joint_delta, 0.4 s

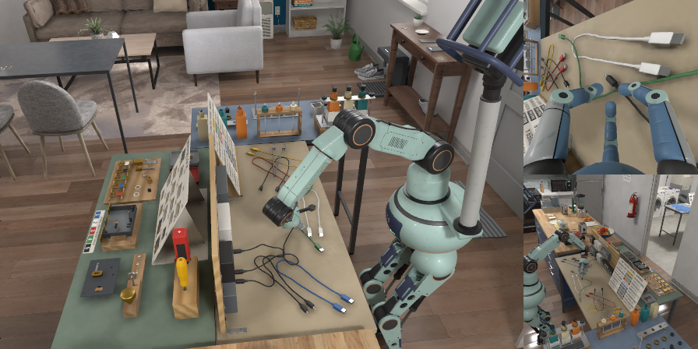R joints -17 50 81 147 -82 154, 461 15 911, -35 -64 -69, 34 60 -73, 26, tips 0 -21 146, 18 11 147, -18 11 147. Torso joints 293. Base. Camera 706 1237 1965, -9 -82 -57, -99 12 -2

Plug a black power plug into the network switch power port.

R529484536516529509499t500501500i500500500m500500500 B500500500
